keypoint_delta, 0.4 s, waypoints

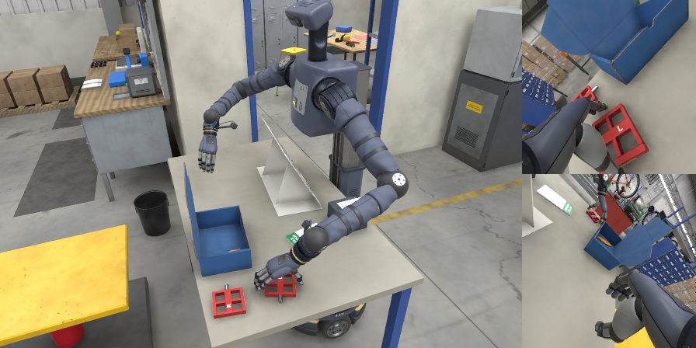R -255 766 1361, -16 98 -10, 7 -9 -99, 52, tips 15 13 124, 21 80 126, 4 80 125, -12 81 121, -28 83 109. L 17 882 796, -2 100 0, 100 2 -4, 96, tips 15 21 119, 20 -110 122, 4 -115 121, -13 -115 117, -27 -110 98. Base. Camera 1720, -2 51 86, 100 5 0

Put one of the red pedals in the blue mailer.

R500500500500501505500500496t500500500i500501500m500500500r499500501l500500500 L501502501500501499500501498t500495502i501504500m500504502r500504502l500504503 B500500500
